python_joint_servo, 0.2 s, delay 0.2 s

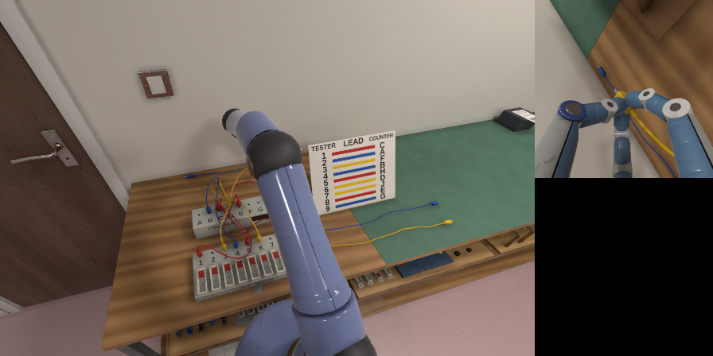R joints -8 47 -3 68 -42 60 -77, 697 -88 952, 24 -59 -77, -13 77 -63, 3, tips 0 -5 142, 11 4 145, -11 3 145. Torso joints 480. Base. Head -15 44. Camera 20 130 1509, 70 -19 -69, -26 -97 0
arm.servo_j([-0.134, 0.812, -0.054, 1.185, -0.732, 1.052, -1.343])
arm.gripper.move(0.003)
arm.move_thumb(0.000, -0.005, 0.142)
arm.move_index(0.011, 0.004, 0.145)
arm.move_middle(-0.011, 0.003, 0.145)
torso.move(0.480)
base.move(0.000, 0.000, 0.000)
head.move(-0.264, 0.766)

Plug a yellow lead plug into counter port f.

arm.servo_j([-0.041, 0.577, 0.048, 1.245, -0.503, 1.102, -1.348])
arm.gripper.move(0.014)
arm.move_thumb(0.000, 0.007, 0.135)
arm.move_index(-0.018, -0.007, 0.124)
arm.move_middle(0.018, -0.008, 0.123)
